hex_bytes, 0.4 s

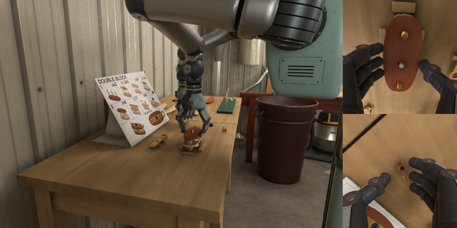R 68 313 1218, 3 100 -3, 66 -4 -75, 28, tips 0 -23 145, 23 22 147, 0 22 146, -23 22 146. L 83 289 900, 1 100 1, -95 1 32, 55, tips 0 39 145, 23 -33 146, 0 -34 147, -23 -33 147. Base. Camera 361, 0 24 97, 100 0 0

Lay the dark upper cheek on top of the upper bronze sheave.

800800800800800800C7F8008008008008008008008008008008008007F880283D800800800AF680080D806800800800800800800800800800800800800
